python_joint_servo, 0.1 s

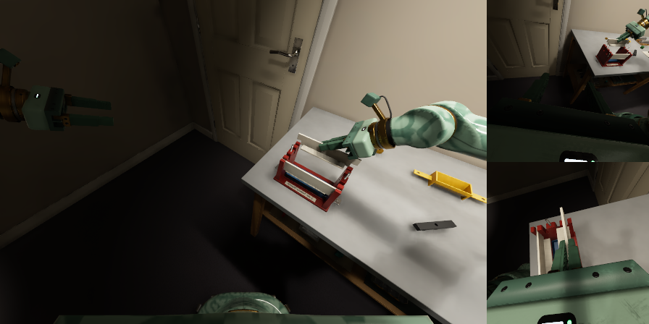R joints 99 74 -96 118 -99 45 -22, 524 -241 151, 46 55 -70, 77 -64 0, 4. L joints 77 83 -62 97 -57 63 -79, 539 350 251, 47 -77 -44, -86 -52 -1, 70. Torso joints 258. Base. Head 0 50. Camera 177 0 488, 64 0 -77, 0 -100 0
right.servo_j([1.735, 1.291, -1.667, 2.058, -1.721, 0.786, -0.379])
right.gripper.move(0.004)
left.servo_j([1.346, 1.441, -1.079, 1.691, -0.997, 1.092, -1.382])
left.gripper.move(0.070)
torso.move(0.258)
base.move(0.000, 0.000, 0.000)
head.move(0.001, 0.872)

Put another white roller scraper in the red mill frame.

right.servo_j([1.727, 1.273, -1.673, 2.036, -1.722, 0.795, -0.385])
right.gripper.move(0.000)
head.move(0.001, 0.871)
